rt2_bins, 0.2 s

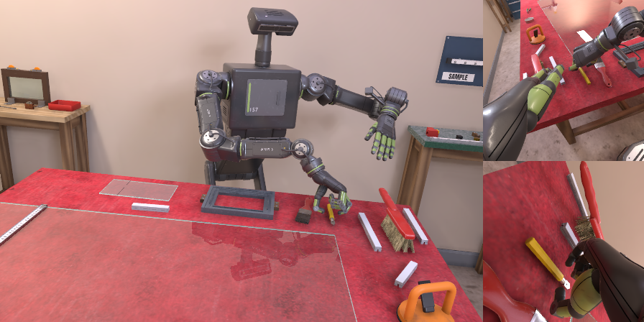R 599 65 15, 43 -17 -89, 37 93 1, 23, tips 16 20 107, 17 73 107, 6 43 74, -10 40 66, -22 39 59. L 416 272 160, -15 -40 -90, -94 34 1, 29, tips 56 -104 74, 26 -143 97, 5 -153 102, -18 -145 98, -40 -123 86. Base. Camera 1596 -540 593, -90 28 -35, 27 96 7

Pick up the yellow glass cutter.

0 128 128 127 128 128 128 192 128 128 128 128 128 128 128 128 128 128 128 128 128 128 128 128 128 128 128 128 128 177 128 128 128 128 128 128 128 128 128 128 128 128 128 128 128 128 128 128
